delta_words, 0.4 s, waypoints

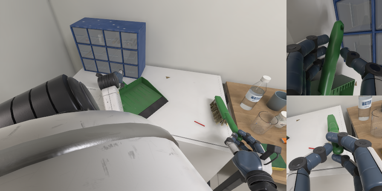R 340 462 267, 21 24 95, 96 14 -25, 16, tips 0 -12 143, 23 -4 141, 0 22 147, -23 0 144. L -142 509 667, 1 57 82, 42 -75 51, 22, tips 0 20 144, 23 -18 146, 0 -20 146, -23 -12 146. Camera 1348, 0 69 72, 100 0 0

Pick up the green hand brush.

R right 0 tipaway 0 close 15t500517492i500499500m500478492r500497499 L left 13 away 1 ccw 3 close 15t500493498i500503499m500505498r500505498
